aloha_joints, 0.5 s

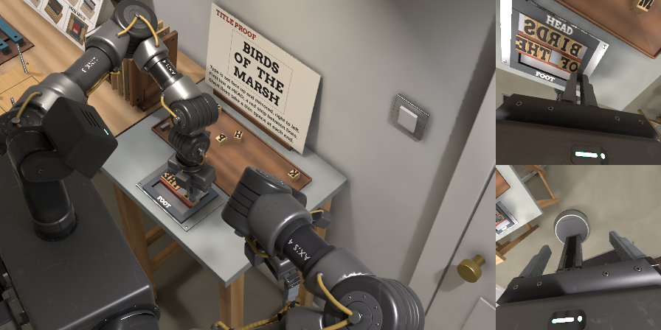R joints 131 31 -89 137 -77 40 -159, 343 -177 1259, 0 0 -100, 0 -100 0, 110. L joints 89 38 -117 121 -66 -15 15, 410 260 918, 1 0 -100, 43 -90 0, 9. Torso joints 836. Camera -18 -676 2347, 33 52 -79, 86 -51 1
[1.551, 0.663, -2.045, 2.110, -1.151, -0.263, 0.265, 0.08, 2.293, 0.539, -1.549, 2.392, -1.340, 0.702, -2.768, 1.00, 0.836]

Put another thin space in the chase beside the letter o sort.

[1.522, 0.676, -2.068, 2.203, -1.155, -0.334, 0.125, 0.00, 2.294, 0.539, -1.548, 2.393, -1.340, 0.703, -2.766, 1.00, 0.836]
